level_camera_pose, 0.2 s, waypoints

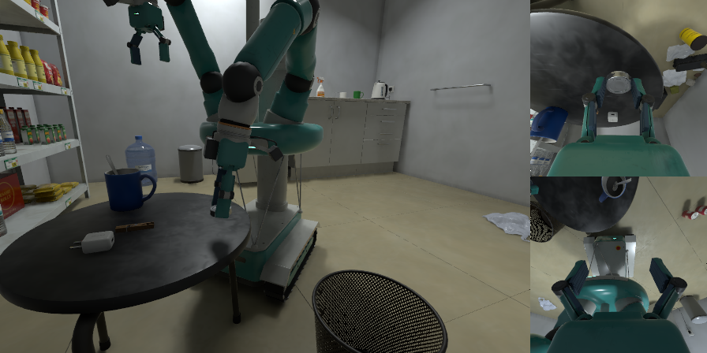R -314 -133 715, 0 100 0, -91 0 42, 96. L -86 175 451, -19 98 -5, 31 2 -95, 43. Camera 709, 0 25 97, 100 -1 0
R422467429500600500409500542096 L479544363481598495531502405043

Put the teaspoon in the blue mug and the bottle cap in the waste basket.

L492546364484599496540502408033
